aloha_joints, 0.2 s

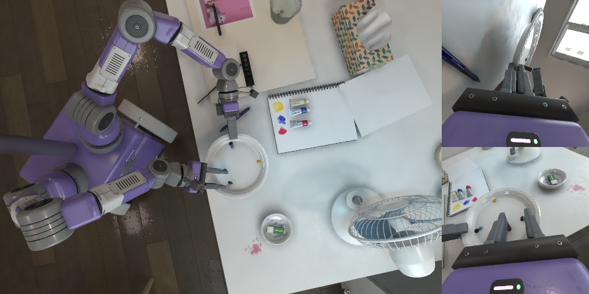R joints -47 45 -1 108 52 -33 132, 495 215 855, 79 38 -49, 43 -90 -2, 38. L joints -92 -38 -125 102 28 51 154, 445 362 813, 59 -71 -39, 27 -28 92, 7. Torso joints 25. Camera 463 262 1825, -3 4 -100, 84 54 0
[-1.601, -0.668, -2.183, 1.772, 0.497, 0.891, 2.684, 0.08, -0.821, 0.792, -0.010, 1.877, 0.916, -0.583, 2.312, 0.40, 0.025]

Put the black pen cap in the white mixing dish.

[-1.602, -0.670, -2.184, 1.772, 0.497, 0.889, 2.682, 0.00, -0.889, 0.773, -0.007, 1.944, 0.966, -0.635, 2.344, 0.40, 0.026]
